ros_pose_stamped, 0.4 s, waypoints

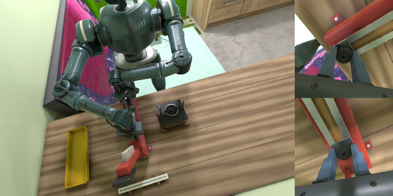R 543 -129 101, 2 0 -100, 21 98 0, 27. L 328 -125 99, 0 0 -100, 69 -72 0, 27. Base. Camera 782 -28 803, -52 2 -85, 25 96 -13
right_pose: {position: {x: 0.5426, y: -0.1287, z: 0.1012}, orientation: {x: 0.106, y: 0.994, z: 0.000, w: 0.009}}
right_gripper: {position: 0.0270}
left_pose: {position: {x: 0.3281, y: -0.1252, z: 0.0988}, orientation: {x: -0.928, y: -0.373, z: 0.001, w: 0.001}}
left_gripper: {position: 0.0265}
base: {forward: 0.0000, left: 0.0000, turn_left: 0.000}

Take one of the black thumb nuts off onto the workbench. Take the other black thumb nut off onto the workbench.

right_pose: {position: {x: 0.5412, y: -0.1283, z: 0.1009}, orientation: {x: -0.319, y: 0.948, z: -0.007, w: 0.002}}
right_gripper: {position: 0.0225}
left_pose: {position: {x: 0.3287, y: -0.1262, z: 0.0983}, orientation: {x: -0.686, y: -0.727, z: 0.002, w: 0.001}}
left_gripper: {position: 0.0220}
base: {forward: -0.0001, left: 0.0001, turn_left: 0.000}
